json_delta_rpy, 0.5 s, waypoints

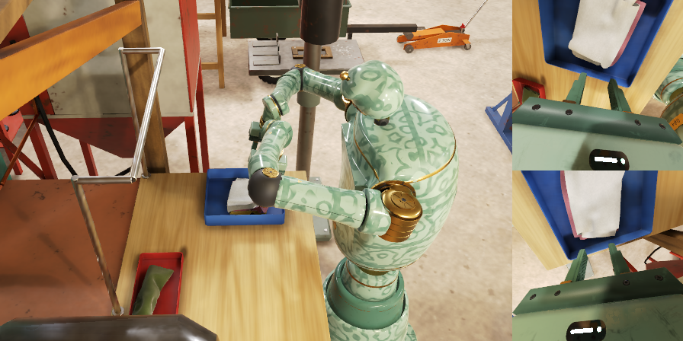R 381 -229 142, 23 0 -97, 97 0 23, 40. L 383 -84 144, 23 0 -97, -97 0 -23, 40. Base. Camera 403 1072 1235, -1 -75 -66, -100 1 0

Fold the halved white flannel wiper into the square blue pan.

{"right": {"position": {"x": 2.9, "y": 0.3, "z": 10.4}, "rotation": {"roll": 0.0, "pitch": -0.1, "yaw": 0.0}, "grip": 0.44}, "left": {"position": {"x": 3.0, "y": 16.3, "z": 8.5}, "rotation": {"roll": 0.1, "pitch": 1.2, "yaw": 0.1}, "grip": 0.44}, "base": {"forward": 0.0, "left": 0.7, "turn_left": 0.0}}
